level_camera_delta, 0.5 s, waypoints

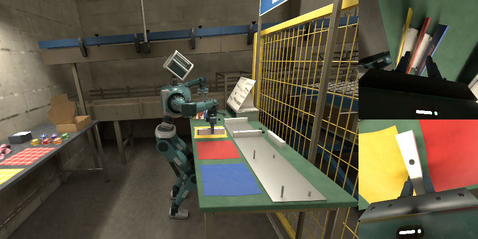R 206 501 1240, -1 100 1, -7 1 -100, 24. L 220 405 1880, -1 100 -1, 98 1 -21, 42. Base. Camera 559, -2 30 95, 100 7 0

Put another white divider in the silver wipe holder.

R528454498500525500476 L500500500 B500500500
